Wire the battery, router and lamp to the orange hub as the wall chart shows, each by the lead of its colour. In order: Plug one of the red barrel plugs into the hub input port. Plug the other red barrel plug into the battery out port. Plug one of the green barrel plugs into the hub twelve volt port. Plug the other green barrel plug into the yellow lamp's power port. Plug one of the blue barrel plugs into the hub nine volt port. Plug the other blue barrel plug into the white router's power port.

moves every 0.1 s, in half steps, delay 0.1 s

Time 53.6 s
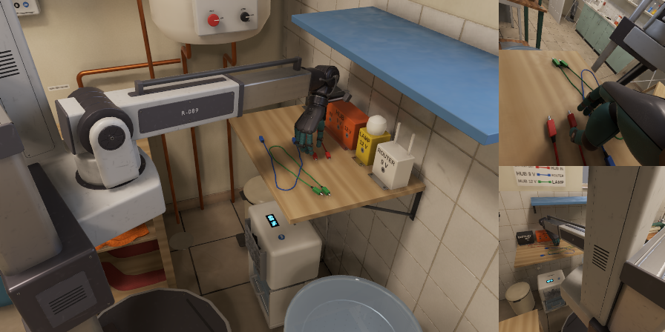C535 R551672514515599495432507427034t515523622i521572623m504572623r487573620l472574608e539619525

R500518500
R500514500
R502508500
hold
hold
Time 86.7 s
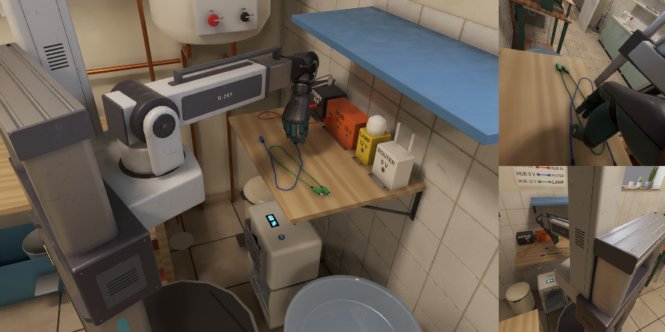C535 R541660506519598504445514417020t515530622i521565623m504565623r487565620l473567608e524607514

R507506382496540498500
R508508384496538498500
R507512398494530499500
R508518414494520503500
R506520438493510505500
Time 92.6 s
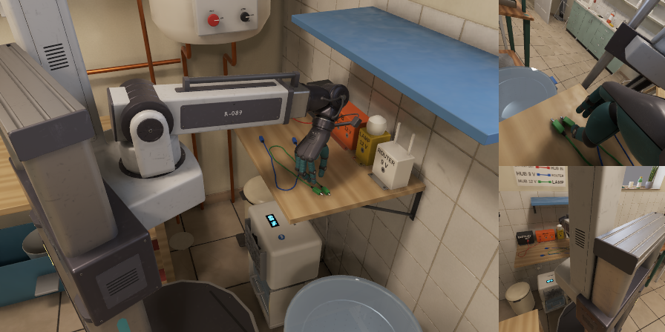C535 R545666469515599493428506431024t515528622i521567623m504567623r487568620l473570608e532613485

R504512498495464506500
R504516498495466506500
R502522496496470504500
R502530498498478502500
R500528500498488502500
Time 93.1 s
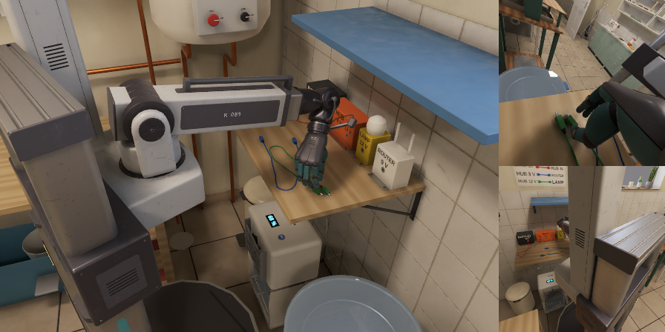C535 R546670468512599494451501413025t515527622i521567623m504568623r487568620l473570608e527618487

R502524500
R502518500
R502512500
R502506500
R502504500
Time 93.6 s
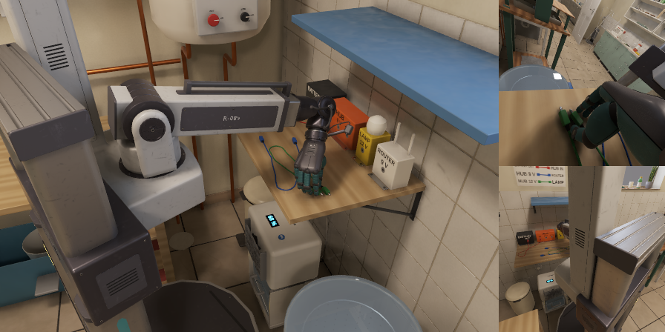C535 R546675468512599494454500411025t515527622i521567623m504568623r487568620l473570608e527622488

hold
hold
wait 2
R502500502t500505499i500494499m500497500r500495500l500502500
Rt500506499m500496500r500494500l500498500
Rt500506500m500495500l500495500
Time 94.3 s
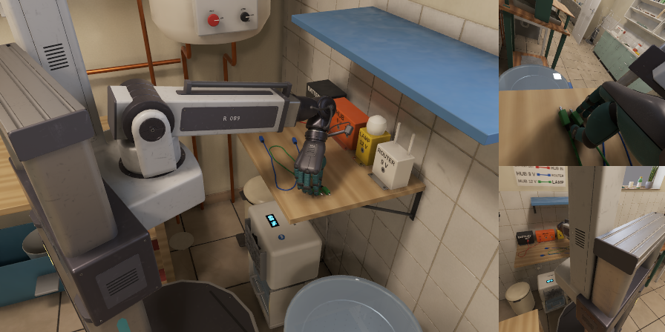C535 R546675469512599494454500411017t515531622i521563623m504564623r487563620l473569608e527622488

R502502500500498500500t500502500i500499500m500501500l500493500
R500502498500490500500t501512496i499493499m500498499
R500502498500480500500t502522490i499486496m500494498
R502502498500474500500t503523490i499486496m500493498r500496500l500495500
R502502500500476500500t503516494r500495500
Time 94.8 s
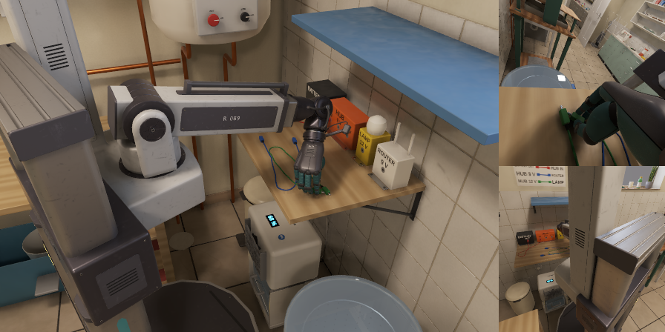C535 R546676468513599495465500406007t515539620i521561622m504561622r487561620l473563608e524622487

R502502502500484500500t502512495i500489497m501496499l500496500
R502502500500496500500t502509497i500491498m501498500
R502500500500510500500t501505498i500493498m500499500r500501500
R502500502500520498500t500502499i499495499m499500500r500499500
R502502502500522498500t500501500i500497499m500501500
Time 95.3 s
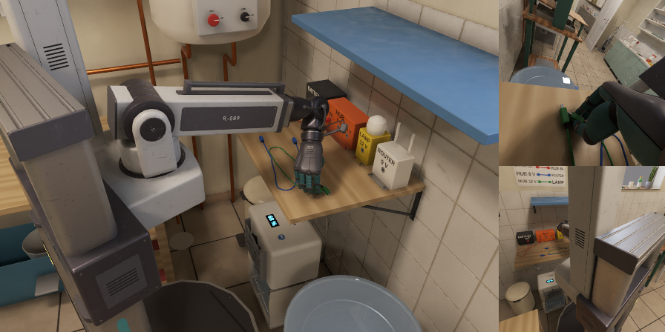C535 R546675468513599495463500407009t515536621i521560622m504561622r487557620l473559608e523621488

R502502500500518500500t501504499i500496499
R502502500500514502500t502516494i500490497m500496499l500499500
R502502500500510500500t504525488i499485495m500493498r500498499
R502502502500506500500t504526487i499484494m500492497l500499500
hold
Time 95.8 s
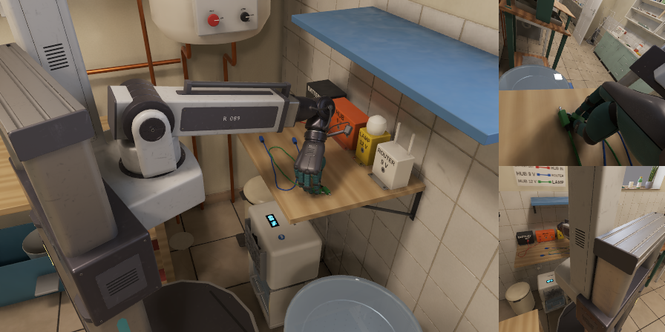C535 R545675468513599493454500411007t515538620i522560622m504561622r487556620l473558608e527622488

hold
hold
R502498500
R502492500
R502482500500496500500t503521490i498485496m501494498
R504470502500490500500t502516493i498488496m501495498
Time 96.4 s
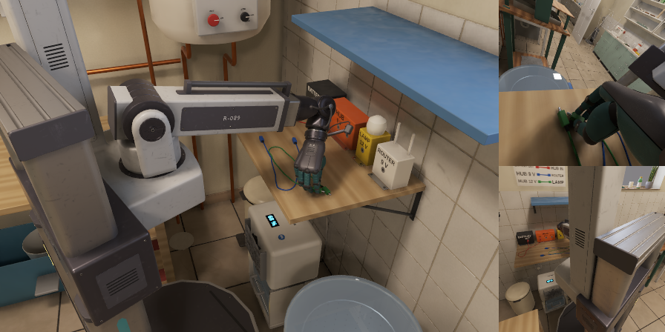C535 R546673468512599494456500410007t515539620i522560622m504561622r487556619l473558608e527620488

R505454512500482500500
R508442527500474500500t503518493i499487496m500493498r501498500l500498500
R511446555500470500500t503519492i499486496
R512460585500468500500t503522490i499485495m500493498
R513478602500466500500t504525488i499483494m500492497r500497499
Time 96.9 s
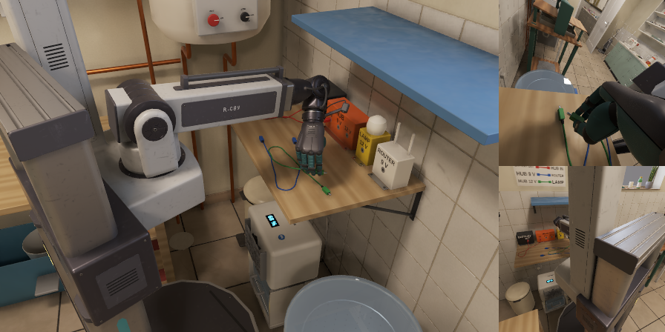C535 R547661479513599496476500403007t515538621i521560622m504560623r488556620l473556607e522610496

R513490604500460500500t504526487i499482494m500491497
R511498601502456500500
R511504601502454500500
R513508604502454500500t504527486i499481493m501491496l500499500
R515512600502458500500
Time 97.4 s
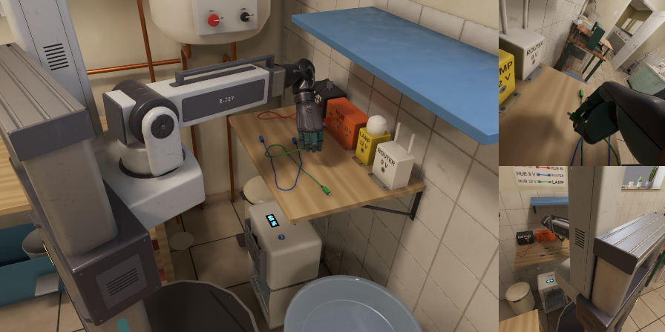C535 R550660509514599502519499402006t515538621i522559622m504560623r487555620l473555607e517610516

R517516584502470500500
R520518566502482500500
R518516544
R514512525t503524488i498483494
R507506511t502519492i498486496m500493498
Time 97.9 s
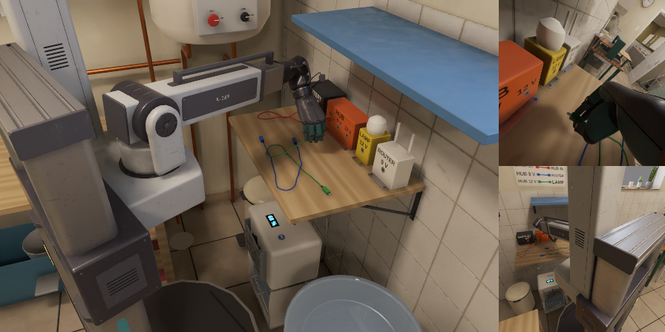C535 R554664522513599504530500404007t515538621i522559622m504560623r487555620l473555607e518613528

R504502502
Rm500493497
Rt503521491m501493497r500497500l500499500
hold
hold
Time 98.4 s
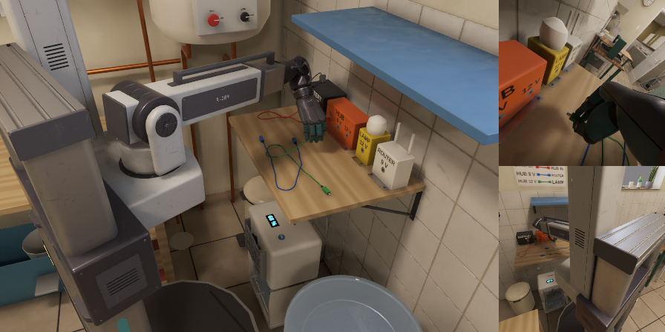C535 R554664522513599504530500404007t515537622i522558622m504559623r487554620l473554607e518613528

hold
R516502503
R531506509500502502500
R547508512498502504500
R555510515498502504500
R555508515500502504500
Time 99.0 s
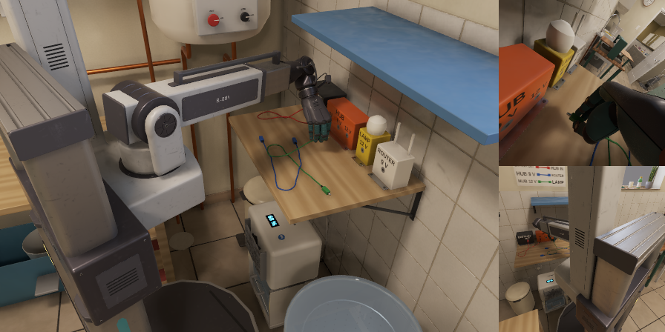C535 R561665524512599503529500404007t515537622i522558622m505559623r487554620l473554607e527614531

R549504512
R539502510
R529500509
R522500506
R518500506
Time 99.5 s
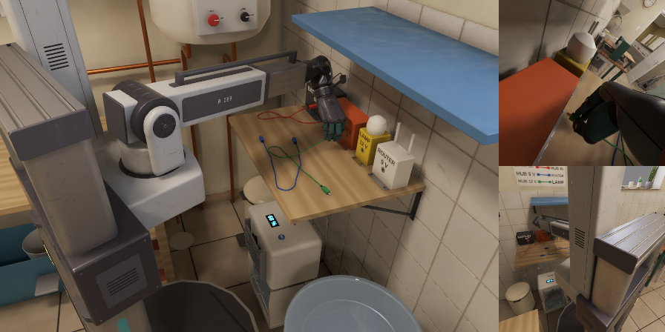C535 R571666527510599503528500404007t515537622i522558622m505559623r487554620l473554607e537615535

R516500503
R516500503
R514500503
R510500503
R508500501t503525489i499485495m500492497
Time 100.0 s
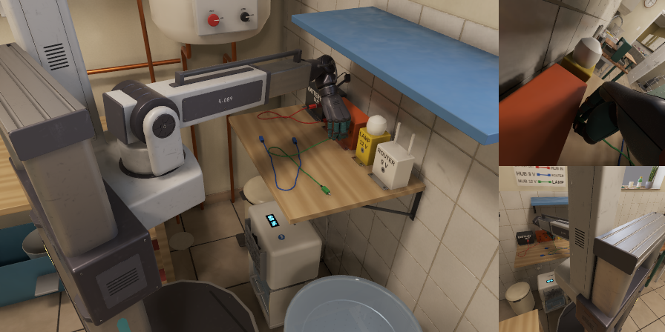C535 R574666528510599503528500404007t515536622i521558622m505559623r487554620l473554607e540615536

Rt504527487i499484494
Rt505530485i498482494m500491496r501497499
Rm500490496
hold
hold
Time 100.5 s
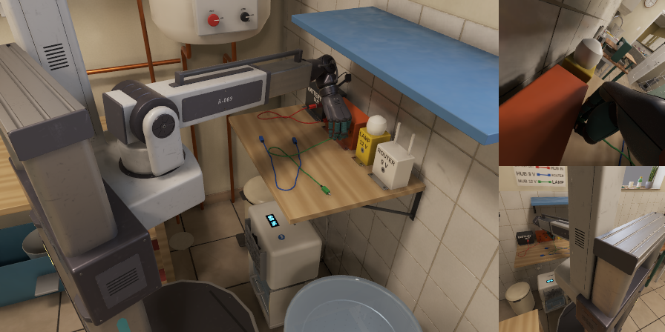C535 R575666528510599503528500404007t514536622i519557622m504559623r487554620l473554607e540615536

R508500503
R512500503
R516502503r501494498
R518502504
R518502504
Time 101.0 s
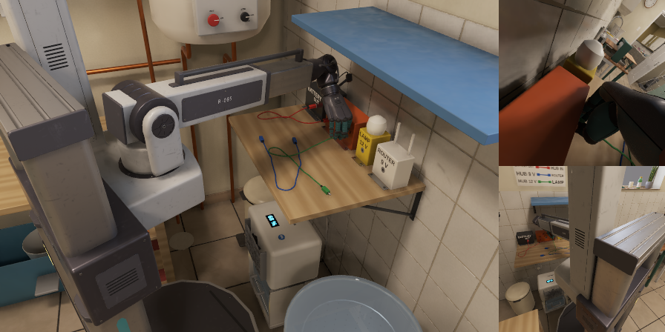C535 R576666529510599503528500404006t512536622i518557621m503558623r487553620l473554607e542615536

R518502504
R514502503
hold
hold
R508502503
R504502500
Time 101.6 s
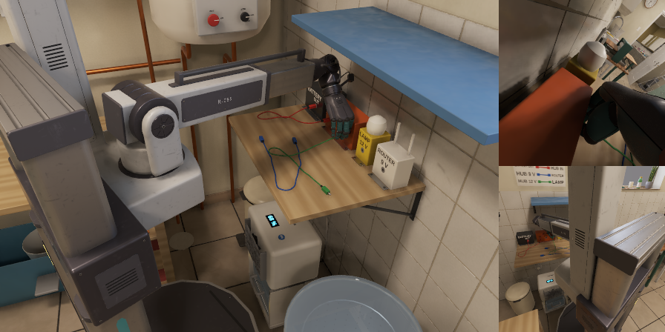C535 R577666529510599503528500404006t512536622i518557621m503558623r487553621l473554607e542615537

R500502500
R498502498
hold
Rr500496498
Rt505523489i502488496m501495497r500501500l499503500
R502502500t503507497i503499500m501502499r500506500l499508501
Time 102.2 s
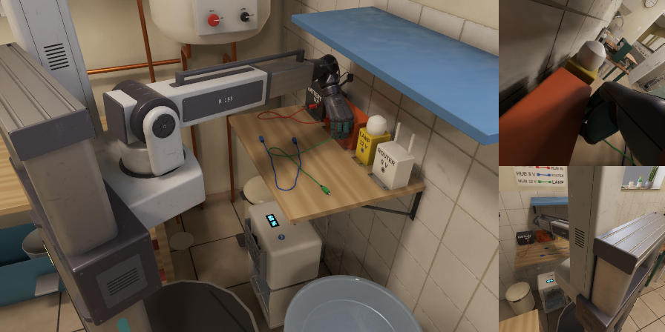C535 R577666529510599503528500404007t513536622i519557621m504558623r487553620l472554607e541615536

Rt502496500i502507502m500507500r500510500l499512501
R504500500t502494500i501508501m500506500r500509500l501509500
Rt502493500i501507501m500505500r500508499l501507500
R502498500t501496500i500503500m500502500r500504499
R492492497t500499500l500501500
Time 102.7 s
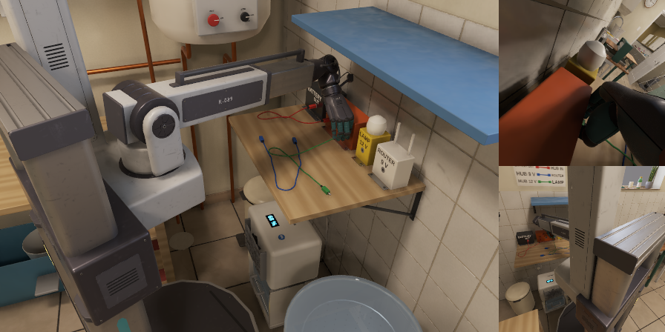C535 R577666529510599503528500404021t515530622i521566623m504565623r487565620l473567608e542615536

R480482494i500499500
R459478486
R442478481
R432480478
R434484478
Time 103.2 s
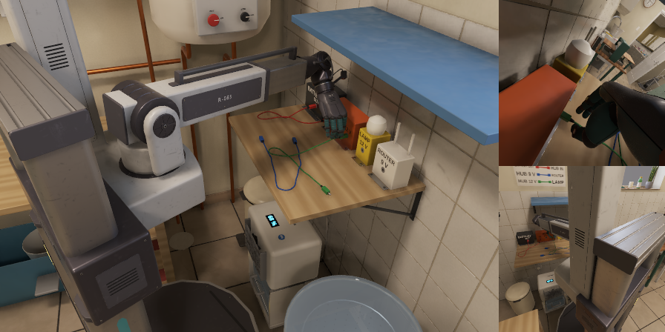C535 R565661525511599503528500404021t515529622i521565623m504566623r487566619l473567608e530610532

R449490483
R467494489
R484496495
hold
hold
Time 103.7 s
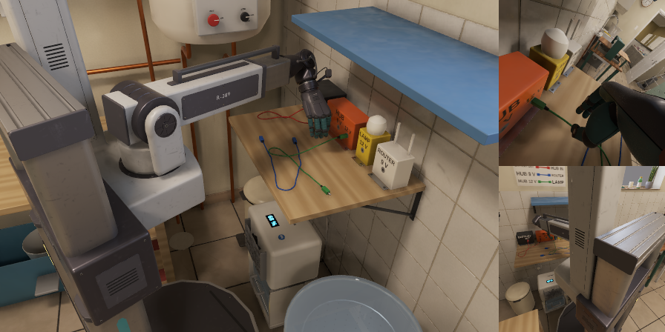C535 R556659522511599503528500404021t515529622i521565623m504566623r487566619l473567608e522609529

hold
hold
R500500482500516500500
R495502463502534500500
R495502443504554498500
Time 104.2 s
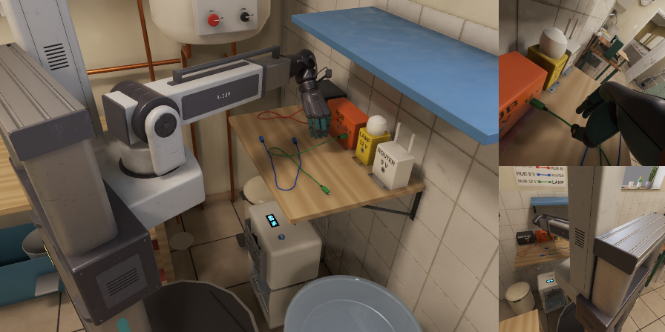C535 R556659520511599503520500402021t515529622i521565623m504566623r487566619l473567608e524609527

R494502429506566499500
R493500423506572497500
R491502423506574497500
R491502423507572495500
R491504421507570493500
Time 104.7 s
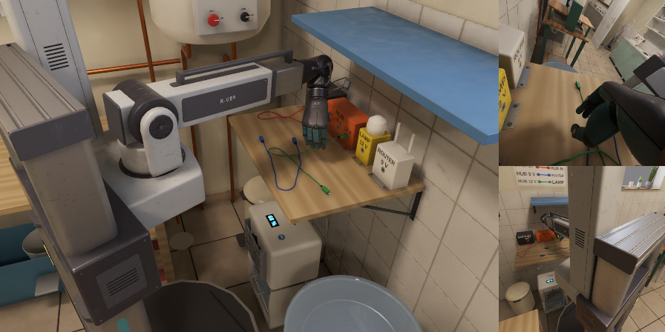C535 R554660500516599501455508411021t515529622i521565623m504566623r487566619l473567608e534608511

R490506415507570491500
R490510413505566492500
R491516417502548496500
R493522425498528502500
R495522443497516506500
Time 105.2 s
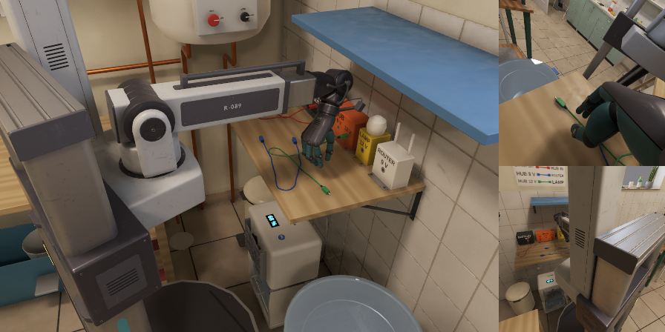C535 R551663478520598496419514443021t515529622i521565623m504566623r487566619l473567608e539609489

R497518462497510506500
R500510482
hold
hold
hold
hold
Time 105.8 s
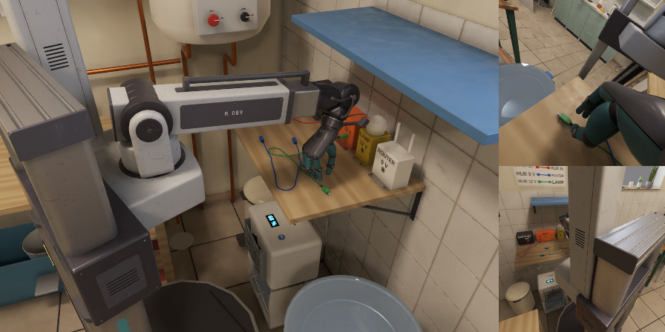C535 R551666472518598494417512446021t515530622i521565623m504566623r487566619l473567608e540612485

hold
R504504496498492504500t500499500i500502500m500501500r500502500l500502500
R507508493495484508500i500502500
R511512491493478511500m500501500l500502500
R511518489493476511500t500499500
R509526491493478509500
